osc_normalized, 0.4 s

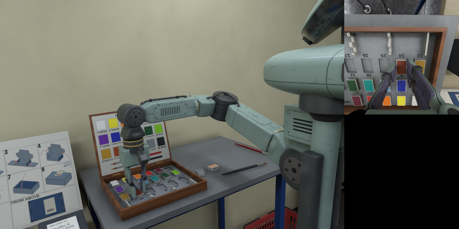R 531 390 35, 0 0 -100, -12 99 0, 24. Base. Camera -176 548 422, 90 -38 -20, -40 -92 -6

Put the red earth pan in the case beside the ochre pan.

[0.000, -0.001, 0.011, -0.004, -0.003, -0.001, 0.35, 0.000, 0.000, 0.000]
